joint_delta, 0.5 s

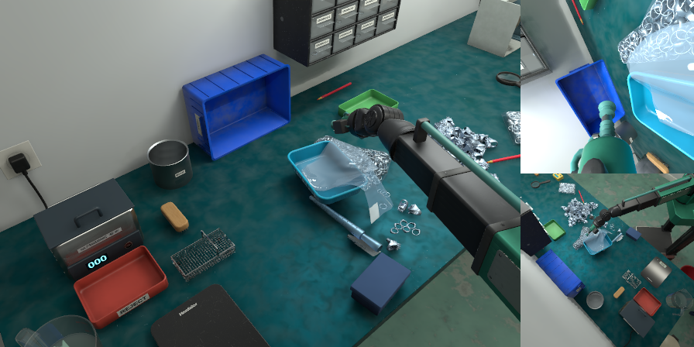R joints -23 85 115 115 24 -31 -114, 830 370 154, 66 50 -55, -49 -27 -83, 40. Torso joints 579. Camera -62 425 798, 73 12 -68, 13 -99 -4

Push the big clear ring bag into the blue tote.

R588496480480558421242500
